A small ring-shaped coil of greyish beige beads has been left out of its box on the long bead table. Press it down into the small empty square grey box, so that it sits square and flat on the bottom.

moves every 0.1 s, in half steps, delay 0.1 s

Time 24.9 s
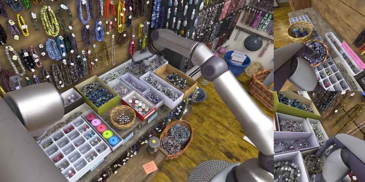C546 R510669449500600505400499509024t515517637i525584638m505532587r489528576 L431617313496584555574466557106t517512636i528385637m505384638r482384634

R498494499
R498490499
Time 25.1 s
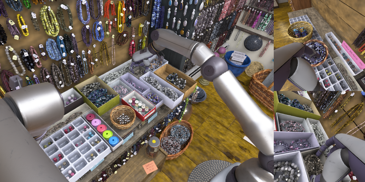C546 R510669449500600505400499509027t515516637i526585638m505533590r489529579 L431617313496584555574466557106t517512636i528385637m505384638r482384634

R498488499
R498490499m500501502r500500502
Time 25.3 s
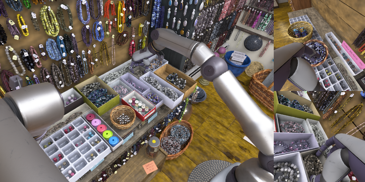C546 R509668449500600505400499509026t515516637i526585638m506533590r489529579 L431617313496584555574466557106t517512636i528385637m506384638r482384634

Rt501500500m500502505r500501505
R500498500t501501500i500501500m500502506r500501507
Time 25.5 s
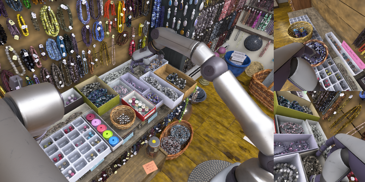C546 R509667448500600505400499509027t515516637i526585638m505533591r489529580 L431617313496584555574466557106t517512636i528385637m506384638r482384634

Rm500502506r500501506
hold
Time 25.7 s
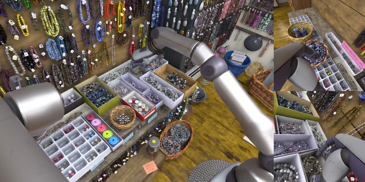C546 R509666449500600505400499509027t516516637i526585638m505535595r489530585 L431617313496584555574466557106t517512636i528385637m506384638r482384634

Rt501506500i500494500m500501503r500501502
R497500501t501511500i499489500
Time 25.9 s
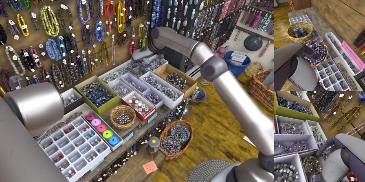C546 R509666448500600505400499509027t516517637i526585638m506536598r489530587 L431617313496584555574466557106t517512636i528385637m506384638r482384634

R495498501501500503500t501512500i499488500
R493498500t500511500i499488500
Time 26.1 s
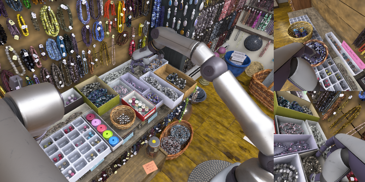C546 R509667449500600505400499509017t517523637i525578638m505536599r489531588 L431617313496584555574466557106t517512636i528385637m506384638r482384634

Rt500510500i499489500
R496500500499500502500t500509500i500495500
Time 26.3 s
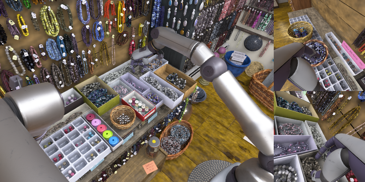C546 R508666449499600505400498509007t517530637i524571638m506536599r489531588 L431617313496584555574466557106t517512636i528385637m505384638r482384634

R496500500t500503500i500496500
R495502501
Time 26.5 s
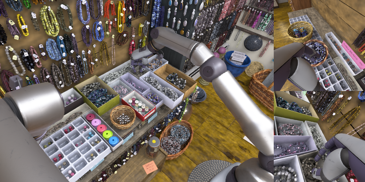C546 R508666449498600505400497509000t517535637i524567638m506536599r489531588 L431617313496584555574466557106t517512636i528385637m505384638r482384634

R495500501501500503500t500507497i499490497m500500498r500499498
R496502500t500502500i500499500m500501500r500500501
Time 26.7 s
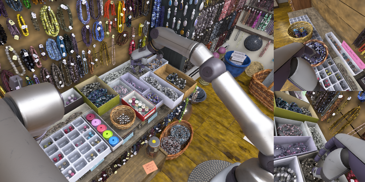C546 R507666449498600505400497509000t517535637i524565638m506536599r489531588 L431617313496584555574466557106t517512636i528385637m505384638r482384634

R497504501t500506498i499494498m500500498r500499499
R497508501t501512497i499490496m500498495r500499495
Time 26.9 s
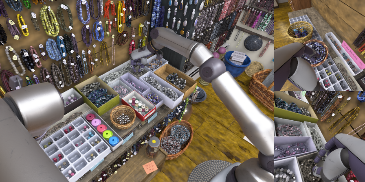C546 R507667449497600505400496509000t517538636i523562637m506537598r489531588 L431617313496584555574466557106t517512636i528385637m506384638r482384634

R500510500t499499501i500503501m500500501r500500501
R500512500r500501502
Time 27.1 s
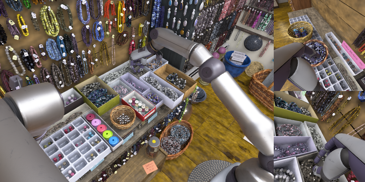C546 R506667449497600505400496509000t518543635i523556635m505536596r489530585 L431617313496584555574466557106t517512636i528385637m506384638r482384634

R500516500t498493502i501509503m500500502
R500518500t498494502
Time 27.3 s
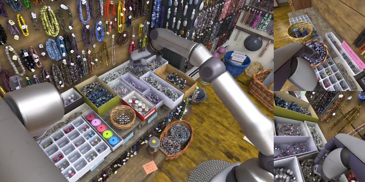C546 R506668449496600505400496509000t517540636i523563638m505537598r489531588 L431617313496584555574466557106t517512636i528385637m505384638r482384634

R502518501t498494501
R502518501t498494501
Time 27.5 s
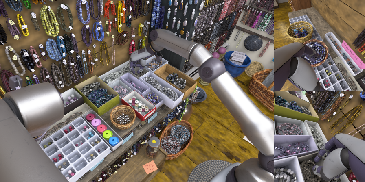C546 R506669449497600506400496509000t517538637i524565638m505536598r489531588 L431617313496584555574466557106t517512636i528385637m506384638r482384634

R501520498
R500522500
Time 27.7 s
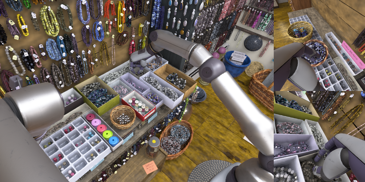C546 R506670449496600506400496509000t517538637i524565638m505536598r489531588 L431617313496584555574466557106t517512636i528385637m506384638r482384634

R502520501t499495501
R500522500
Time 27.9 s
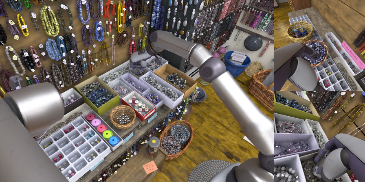C546 R506671449496600506400496509000t517538636i524564638m505536598r489531588 L431617313496584555574466557106t517512636i528385637m505384638r482384634

R500526500
R500528500
R500530500i500502501
R500534500t498494502i500503501
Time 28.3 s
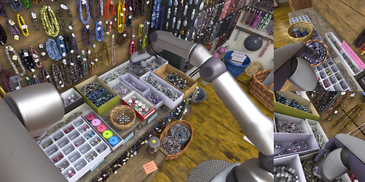C546 R506671449496600506400496509000t517538636i524565638m505536598r489531588 L432617313496584555574466557106t517512636i528385637m506384638r482384634

R500536500
R500540500
R500542500
R499502502500500500500
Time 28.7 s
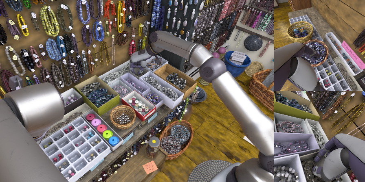C546 R506671449497600506400496509000t517538636i524565638m505536598r489531588 L432617313496584555574466557106t517512636i528385637m505384638r482384634

Rt498493502
R499502502499500502500i500502500
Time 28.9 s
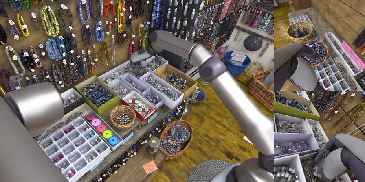C546 R506670449497600506400496509001t516534638i524566639m506536598r489531588 L431617313496584555574466557106t517512636i528385637m506384638r482384634

R500504500t500500501i500500499
Rt500501500
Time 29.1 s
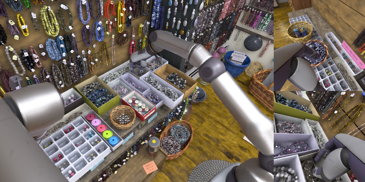C546 R506670449497600506400496509001t516534638i524566638m505536598r489531588 L431617313496584555574466557106t517512636i528385637m505384638r482384634

hold
Rt500501499
R501488498t500496499i500505501
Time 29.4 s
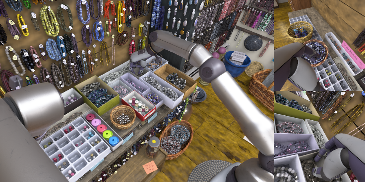C546 R506670449497600506400496509000t516534638i524566638m506536599r489531588 L431617313496584555574466557106t517512636i528385637m505384638r482384634

R502462497502500504500t501489499i501511501
R507432492507500508500t500484499i501515500
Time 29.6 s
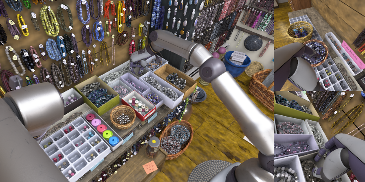C546 R507667449496600506400495509006t516531637i524571638m506536598r489531588 L431617313496584555574466557106t517512636i528385637m506384638r482384634

R512418486512500511500t501483500i502517500
R520414477517498514500t500483500i502517500
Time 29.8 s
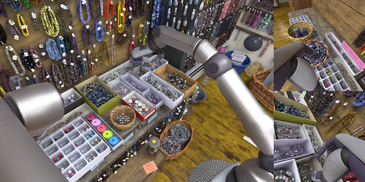C546 R508658447492599510401491509022t516520637i525581638m505536598r489531588 L431617313496584555574466557106t517512636i528385637m506384638r482384634

R527420469521498519500i501513500
R533428463524500523500
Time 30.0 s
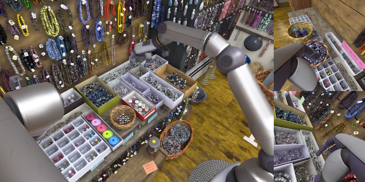C546 R510649445485597518402483507036t516511637i526591638m505536598r489531588 L431617313496584555574466557106t517512636i528385637m506384638r482384634

R534442462525500524500
R534456462524500523500
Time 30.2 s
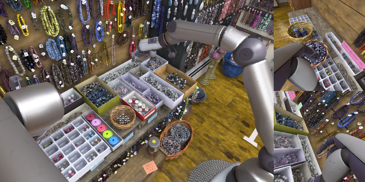C546 R513642441476593528404474505040t516509637i526594638m506536598r489531588 L431617313496584555574466557106t517512636i528385637m505384638r482384634

R532468465521500519500
R524480475515500513500
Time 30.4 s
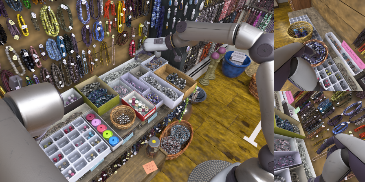C546 R516638438470588536406467503040t516509637i526594638m505536598r489531588 L431617313496584555574466557106t517512636i528385637m506384638r482384634

R516488484509500508500
R509494492504500505500
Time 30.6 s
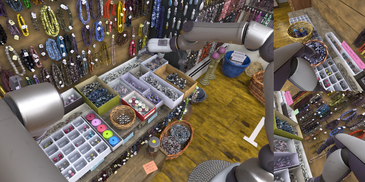C546 R518636436467586540407463501040t516509637i526594638m505536598r489531588 L431617313496584555574466557106t517512636i528385637m505384638r482384634

hold
hold
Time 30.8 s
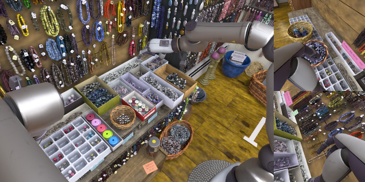C546 R518636435466585540407462501040t516509637i526594638m506536598r489531588 L431617313496584555574466557106t517512636i528385637m505384638r482384634

hold
hold
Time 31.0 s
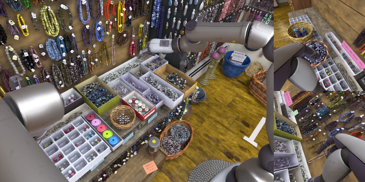C546 R518636435466585540407462501040t516509637i526594638m505536598r489531588 L431617313496584555574466557106t517512636i528385637m506384638r482384634

hold
hold
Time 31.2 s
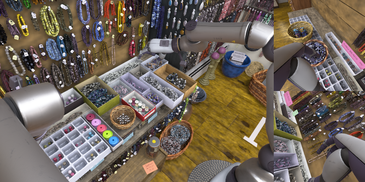C546 R518636435466585540407462501040t516509637i526594638m506536598r489531588 L431617313496584555574466557106t517512636i528385637m505384638r482384634

hold
hold
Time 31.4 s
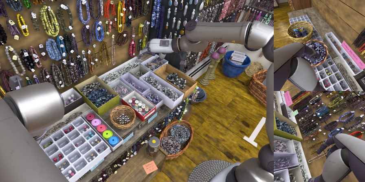C546 R518636435466585540407462501040t516509637i526594638m505536598r489531588 L431617313496584555574466557106t517512636i528385637m506384638r482384634

hold
hold
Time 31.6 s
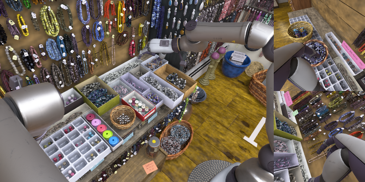C546 R518636435466585540407462501040t516509637i526594638m506536598r489531588 L431617313496584555574466557106t517512636i528385637m505384638r482384634

done
